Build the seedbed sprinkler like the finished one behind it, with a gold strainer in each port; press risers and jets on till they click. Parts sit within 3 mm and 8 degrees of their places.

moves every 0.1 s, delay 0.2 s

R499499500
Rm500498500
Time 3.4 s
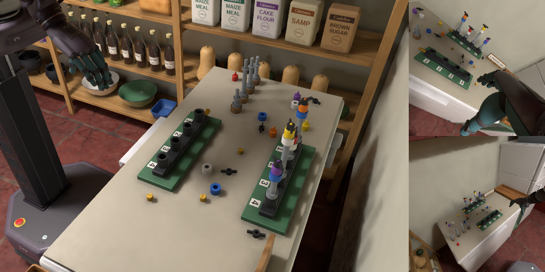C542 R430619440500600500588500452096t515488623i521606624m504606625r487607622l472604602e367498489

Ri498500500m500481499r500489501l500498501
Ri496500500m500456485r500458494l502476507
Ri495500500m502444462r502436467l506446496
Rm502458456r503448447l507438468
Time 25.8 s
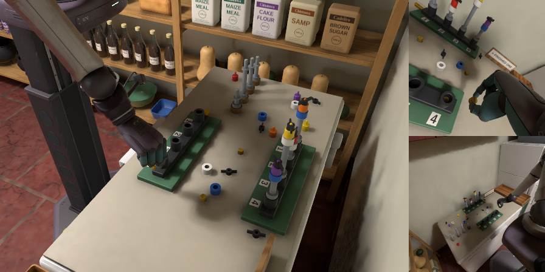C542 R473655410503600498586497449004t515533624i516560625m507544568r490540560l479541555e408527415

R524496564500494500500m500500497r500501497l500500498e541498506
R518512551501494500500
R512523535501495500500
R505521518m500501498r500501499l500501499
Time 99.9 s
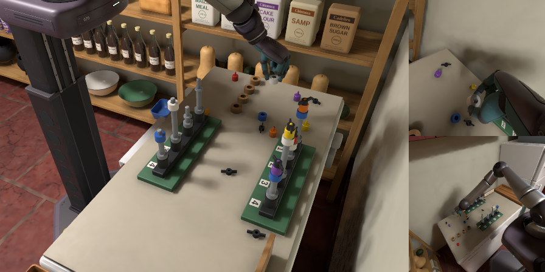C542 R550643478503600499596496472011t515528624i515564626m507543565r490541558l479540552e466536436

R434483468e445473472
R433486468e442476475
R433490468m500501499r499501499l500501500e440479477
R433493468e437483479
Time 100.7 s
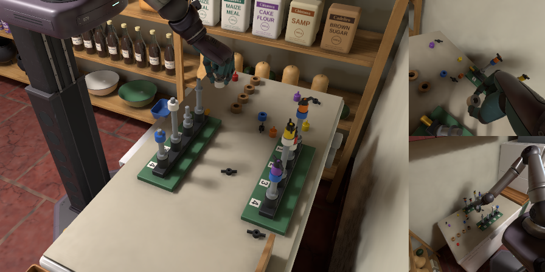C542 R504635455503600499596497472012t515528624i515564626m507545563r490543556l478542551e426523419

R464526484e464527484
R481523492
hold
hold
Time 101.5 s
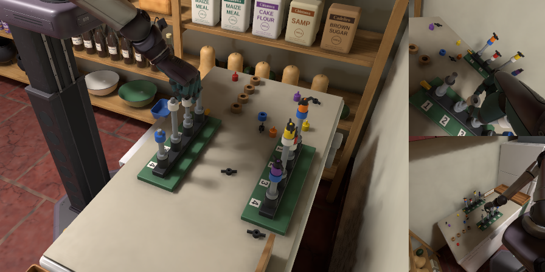C542 R490643448503600499596497473012t515528624i515564626m507545562r490543556l478542551e412531413

hold
R500500501
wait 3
R499503502
R499506502
R499509502
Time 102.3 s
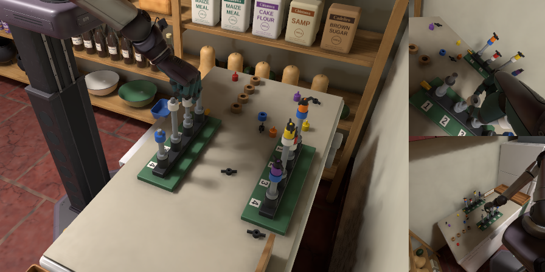C542 R490643449503600499596497473012t515528624i515564626m507545562r490543556l478542551e412531413

R499510501
R499513501
R498517501
R499519501
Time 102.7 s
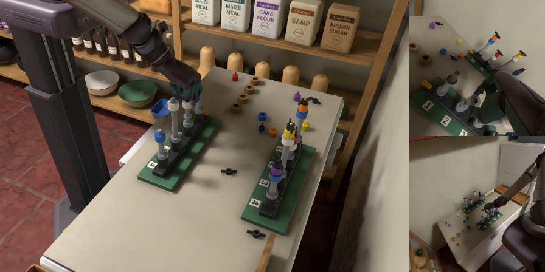C542 R490646449503600499596497473012t515528624i515564626m507545562r490543556l478542551e413535412

R499518501t500508498i501491498
R499513501t500503499i500497499e499517495
R499507500t500499500i500501500
Rt500497500i500503500
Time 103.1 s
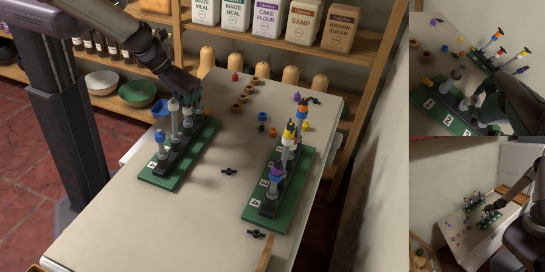C542 R490652449503600500596497472012t515527624i515564626m507545562r490543556l478542551e413541410

Rt500495500i500505500
Rt500493500i500508500m500499505r500500503l501498503
Rt500497500i500506500m500499506r500499504l500499503
Ri500503500m500500506r501497505l500499504
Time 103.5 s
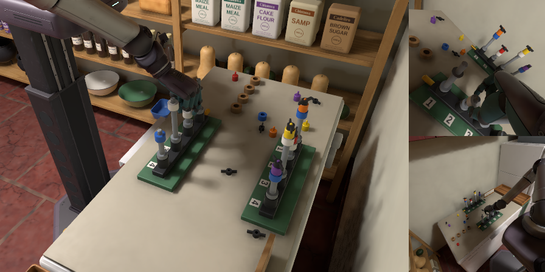C542 R490653449503600499596497472020t515522624i515570626m507545563r490543557l478542551e413543410

R499497501m500500506r500498506l500499502
R499484501m500500505l501497504
R502470501m500499504l501498503
R518462500r500500502l501499503e514456515
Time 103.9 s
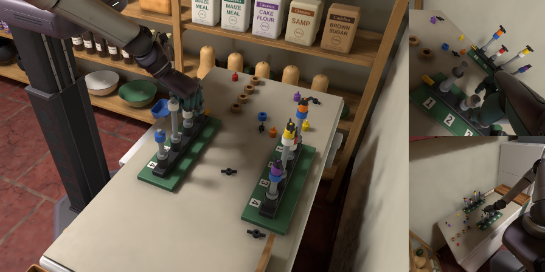C542 R490652449503600499596497472022t515521624i515573626m507544572r490540564l478539556e413541410

R537464499m499500502e530458519
R556474496r500500501e544469519
R567486492m500500501l500501501e553481519
R571496492e557493518
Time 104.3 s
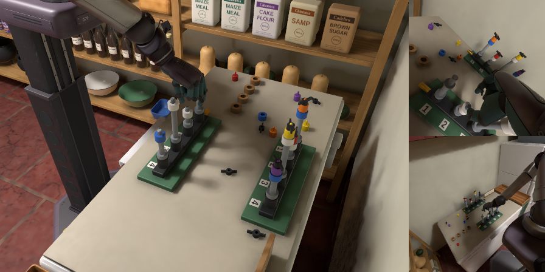C542 R496642448503600499596497472022t515521624i515573626m506543574r490540565l479538559e420528415

R572503497e560503519
R568508511e560512519
R563514526e560521520
R553519541e557528520
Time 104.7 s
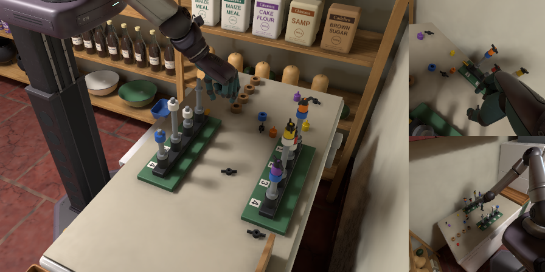C542 R523641447502600500596498472022t515521624i515573626m507543574r490540566l479539559e439527422

R544523551e554534521
R536528556e551539522
R531534557e548543524
R527543550e544551524
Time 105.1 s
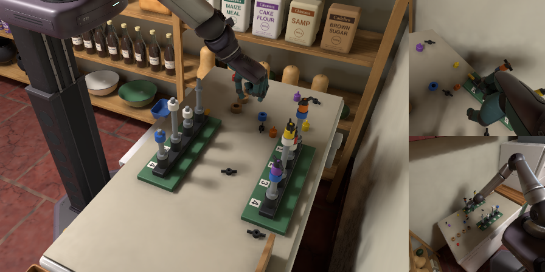C542 R538647459502600500596498473022t515521624i515573626m507543574r490540566l479539559e457537428

R524551541
R517553526
R510550514
R503534505t500499500
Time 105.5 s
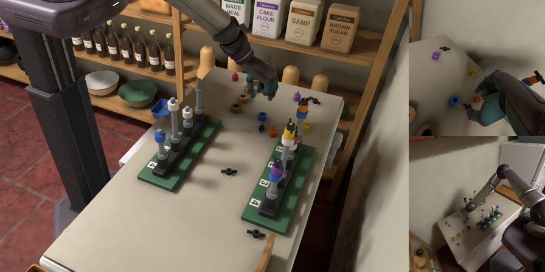C542 R548664476502600499596498472022t515521624i515573626m507543574r490540566l479539559e471553436

R500518502
R499505500
hold
hold
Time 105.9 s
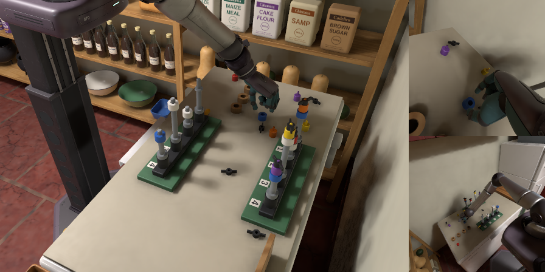C542 R549673477503600499596497472022t515521624i515573626m507543574r490540566l479539559e473561438

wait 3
R498499499
hold
hold
R499504498e499506498
R499510498
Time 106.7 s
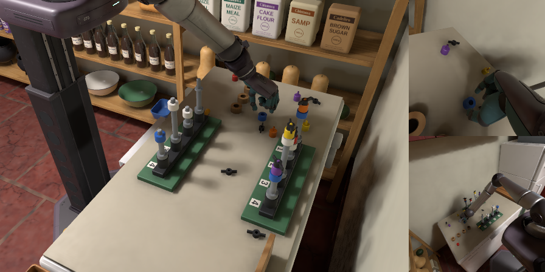C542 R549673477503600499596497472023t515520624i515573626m507543574r490540566l479539559e473561438

R499514498
R499514498t500505500i500493500
R499511499
R498507500t500505500i500493500
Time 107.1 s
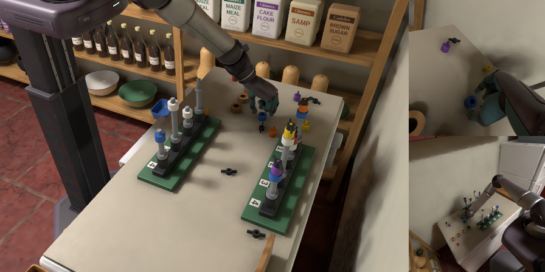C542 R549676476503600499596497472021t515521624i515572626m507543574r490540566l479539559e473564438

Rt500504500i500493499
Rt500504500i501493500
Rt500499500i500497500
R499498500t500504499i501495499m500500499
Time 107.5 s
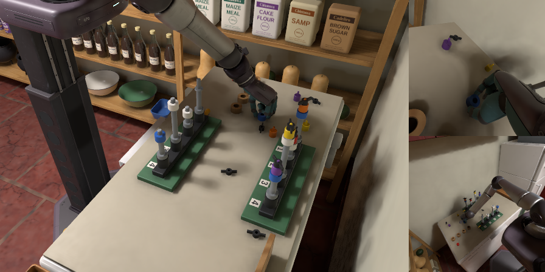C542 R549678476503600499596497472013t515526625i515564626m507543574r490540566l479539559e473566438

R499488500t500509498i501491497m500500497r500500497l500500497
R498474500500501500500t501511497i501491496l501500497
R496457499500502500500t501512497i501490497m500500497r500500497e494465494
R492445499500503500500m500500497r500500497l501501498e490457492
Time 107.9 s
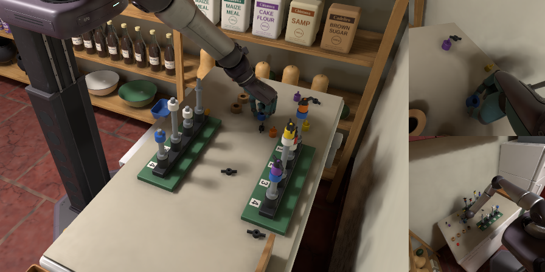C542 R549675476503600499596497472012t515526624i515562625m507544572r490540564l479539557e473563438

R486438497500503500500m500500497l501500498e485451490
R480436496500504500500i502489497m500500497r500500497l500500498e480448489
R473438494500504500500m500500497r500501497l500500498
R466442493500504500500
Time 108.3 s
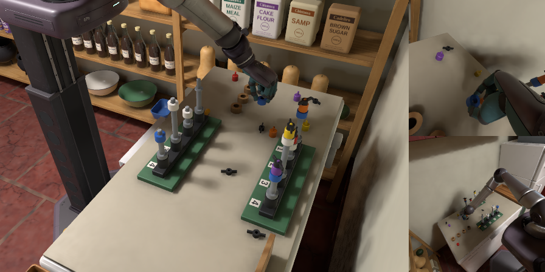C542 R545654475503600499595497468011t515527624i515563626m507544568r490540560l479540554e469548435

R460446491500504500500m500500497r500501497l500501498
R455450490500504501500e462451490
R450456488500504501500m500500497r500501498l500501498
R446461488500504501500
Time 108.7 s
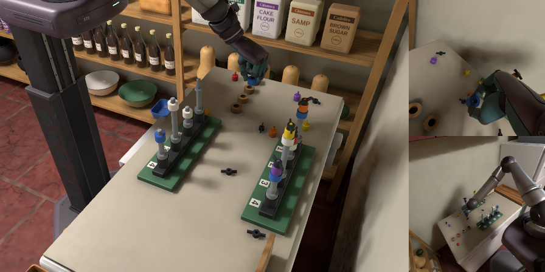C542 R534639473503600499593497464011t515527624i516563626m507544565r490541557l478541552e458531432

R443467487500504500500
R440472487500504500500m500501499r500501499l500501499e450465493
R437482486500504500500e450473492
R438492486500503501500e453483490
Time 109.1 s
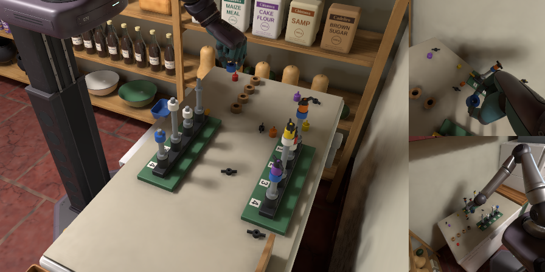C542 R516627469503600499592497460011t515527624i516563626m507544563r490542556l478541551e443518429

R451507489500503501500
R467519493
R484520497
R493512499500501500500
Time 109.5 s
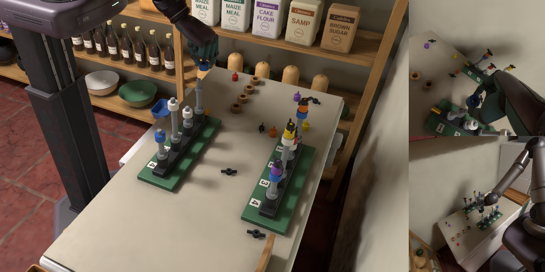C542 R499627465503600499590497457012t515527624i516563626m507545563r490542556l478542551e432515425

hold
R498500501
hold
hold
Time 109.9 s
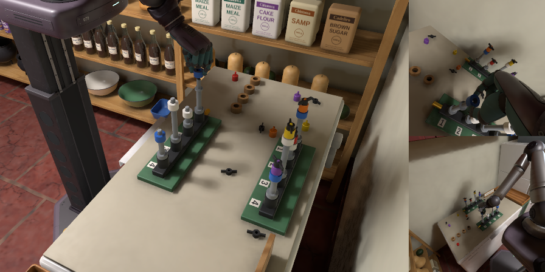C542 R498630465503600499590497456012t515527624i516563626m507545563r490542556l478542551e432518424

hold
hold
R499500501
hold
hold
R499500500
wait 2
R500502499
R500505499
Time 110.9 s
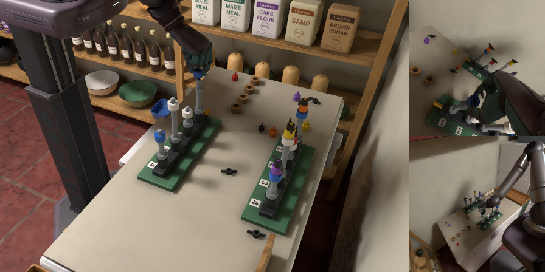C542 R498630465503600499590497456012t515527624i516563626m507545563r490542556l478542551e432519423

R500508499t502511498r499501500
R499510500
R499514500
R499518501e507522491
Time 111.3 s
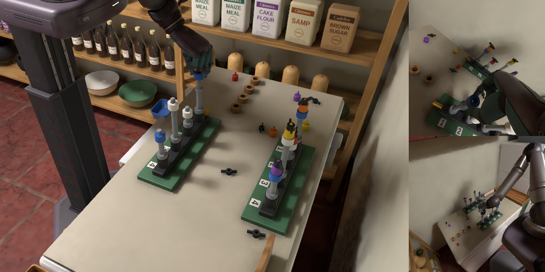C542 R498633464503600499590497456012t516527624i516563626m507545563r490543556l478542551e434521423

R499520500
R499518501t501508498i501492498
R499512501t500503499i500497499
R499507501t500499500i500501500
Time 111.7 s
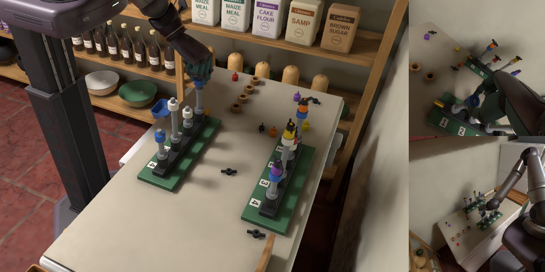C542 R498639464503600499590497456012t516527624i516563626m507545563r489543556l478542551e436528420

Rt500497500i500503500
R499500500t500495500i500505500
Rt500493500i500509500m500499505r500498503l501498504
Rt499497500i500507500m500498507r501497504l500499503
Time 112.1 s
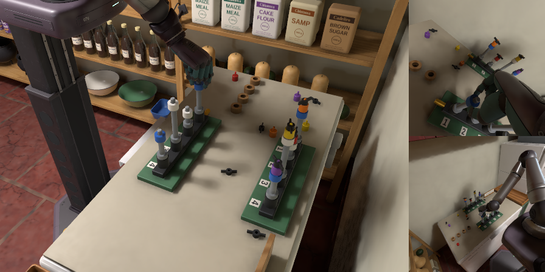C542 R498641465503600499590497456016t516524624i515566626m507545563r489543556l478542551e437530419

Ri500504500m500498508r500499505l501498506
R499497500t499501500m499500506r500499503l500499503
R499485500i500499500m499501504l500500502
R500472503t500506500i500494500m500501503r500499505l501499504e491471510
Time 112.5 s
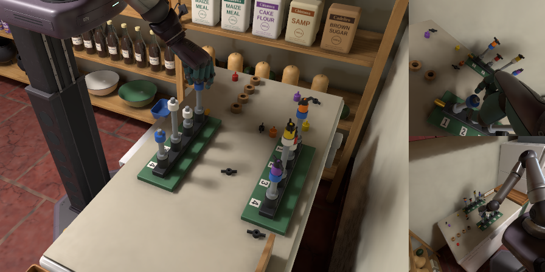C542 R498640464503600499590497456022t515521624i515573626m507543571r490541561l478540556e437530420

R506463516t500505500e500466517
R513464533t500505500i500494500m500500501e517471523
R521474549t500504500i500494500e539486527
R526487559t500504500e554501529
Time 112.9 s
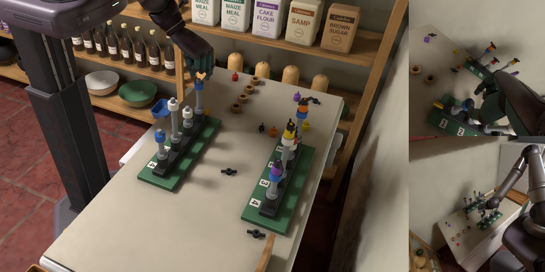C542 R501629470503600499590497456014t515526624i516567626m506543574r490540566l479539560e437520424

R529498564t500502500i500498499e563514531
R529505565t500505499i500494498m500500499r500500499l500500499e565522534
R528509565t500502500i499500500m500501500r500501500l500501500e563526538
R527513564m500500501e560529542
